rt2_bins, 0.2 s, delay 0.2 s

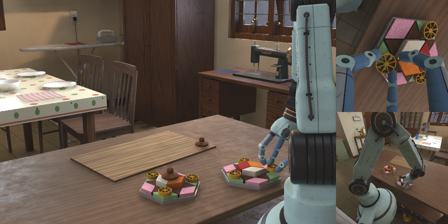R -332 -220 60, 29 -27 -92, -26 -95 20, 37, tips 0 -29 147, 19 11 145, -24 15 147. Base. Camera 846 243 551, -78 -57 -25, -59 81 -1

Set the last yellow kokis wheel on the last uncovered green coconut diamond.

0 128 128 124 128 128 128 215 128 128 128 128 128 128 128 128 128 128 128 128
